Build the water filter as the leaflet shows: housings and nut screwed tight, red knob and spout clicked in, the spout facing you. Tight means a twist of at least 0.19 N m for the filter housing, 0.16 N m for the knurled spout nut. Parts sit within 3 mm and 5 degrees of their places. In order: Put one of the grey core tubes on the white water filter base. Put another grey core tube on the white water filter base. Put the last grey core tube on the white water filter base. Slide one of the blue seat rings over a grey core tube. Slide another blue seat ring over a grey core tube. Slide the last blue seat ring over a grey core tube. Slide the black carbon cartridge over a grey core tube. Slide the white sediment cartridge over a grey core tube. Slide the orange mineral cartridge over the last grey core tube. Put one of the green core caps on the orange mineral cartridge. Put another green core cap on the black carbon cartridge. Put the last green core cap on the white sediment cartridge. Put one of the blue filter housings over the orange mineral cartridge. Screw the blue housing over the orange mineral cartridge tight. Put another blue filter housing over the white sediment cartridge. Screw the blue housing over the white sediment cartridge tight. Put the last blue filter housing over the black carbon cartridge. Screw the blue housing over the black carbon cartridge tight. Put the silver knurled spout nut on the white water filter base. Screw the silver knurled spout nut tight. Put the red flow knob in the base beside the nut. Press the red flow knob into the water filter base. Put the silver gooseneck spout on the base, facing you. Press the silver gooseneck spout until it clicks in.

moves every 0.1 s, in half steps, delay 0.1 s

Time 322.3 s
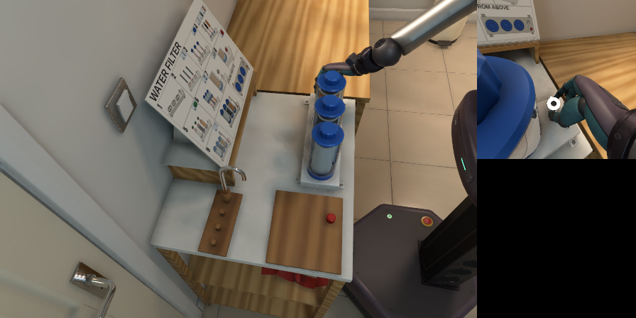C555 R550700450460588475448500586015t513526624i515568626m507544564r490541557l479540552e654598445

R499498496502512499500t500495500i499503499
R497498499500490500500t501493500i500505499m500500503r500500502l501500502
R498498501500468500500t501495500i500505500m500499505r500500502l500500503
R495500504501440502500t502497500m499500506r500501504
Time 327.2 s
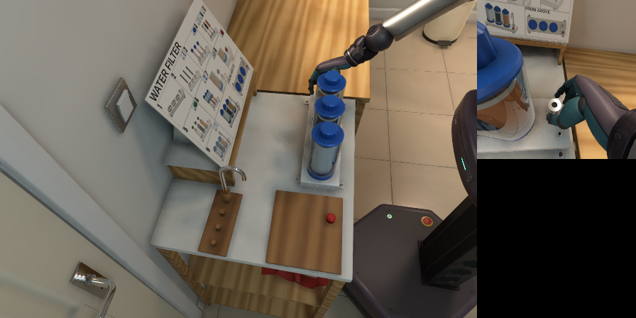C555 R549700450479588458410499543025t515519625i515574625m506544572r490540564l478540557e649595446

R491498499500372500500m500500501l501500501
R492498494500372500500l501500501
R493498492499372498500
R492498490499372498500
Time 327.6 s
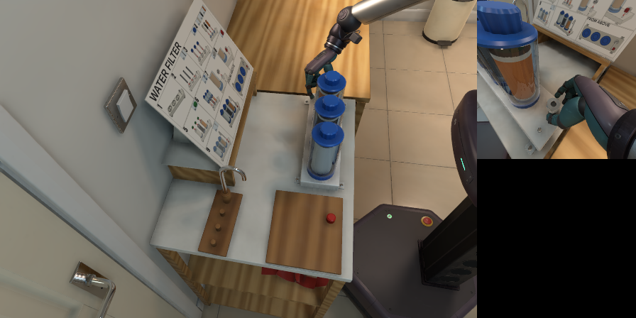C555 R549700451514589456405499469025t515519625i515575625m506544574r490540566l479540559e631602449

R492498490499374498500t500506500i500495500l500499501
R494498489500384500500
R496498489500398500500t500506500i500495500
R499498490500426500500t500505500i500495500
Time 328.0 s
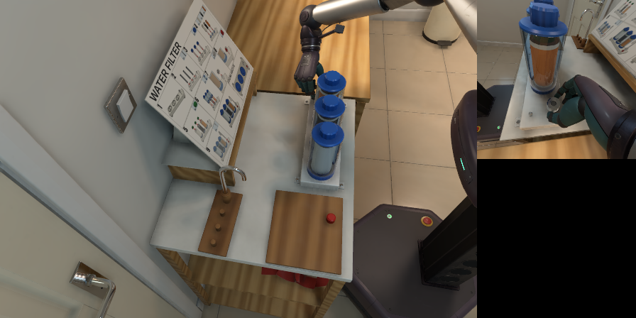C555 R549700450539589476449500414018t515524625i515571625m506544574r490540566l478539560e605612446

R499498492499454498500t500505500i500495500
R501498496499484498500t500501500i500499500
R501498497499508498500t500508498i501493499m500500499r500500499l501501499
R504498501500538500500t500515496i502487497m500500497r500500497l501500497
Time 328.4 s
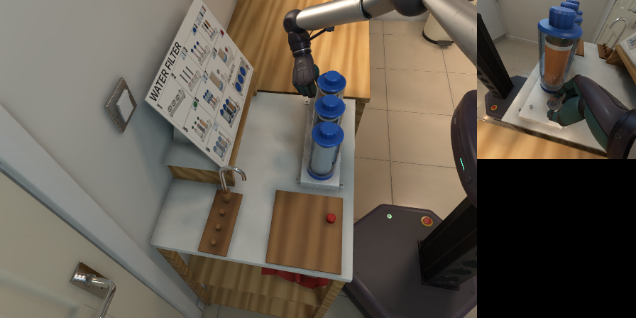C555 R548700450545588487472500404016t516525625i515569626m506544574r490540566l478539560e595615442

R505498503500564500500t500519494i502483495
R508498504500592500500t501518494m500500497r500500497l501500497
R508500504500610500500t503519495i502482495m500500497r500500497l501501497e636460535
R508498506501620502500m500500497
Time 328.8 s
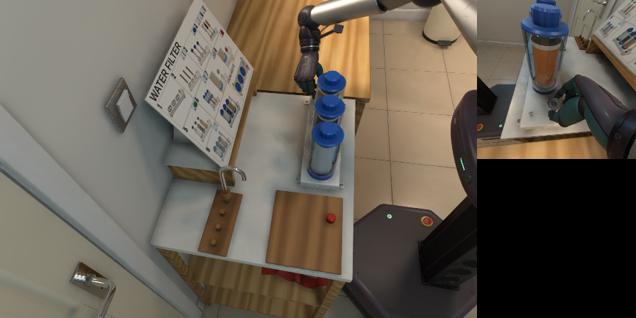C555 R549700450537588471438500421014t514527624i515567625m507544570r490540563l479539556e604612445

R509498503501622502500m500500497r500500497l500500498
R511498501501622502500m500500497r500500497l500500498
R512498498500624500500
R512498498500624500500m500500497r500501497l500501498
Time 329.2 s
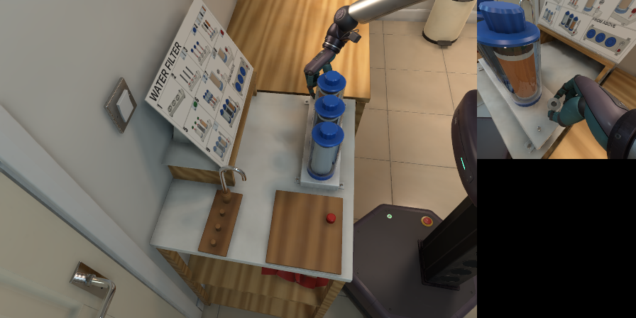C555 R549700450509588454402500481014t514526625i515567625m507544567r490540559l479540553e629603449

R511498496501624502500
R511500494501622502500
R510500492501620502500t504520494i502484495m500501498r500501499l500501499
R508500491500610500500
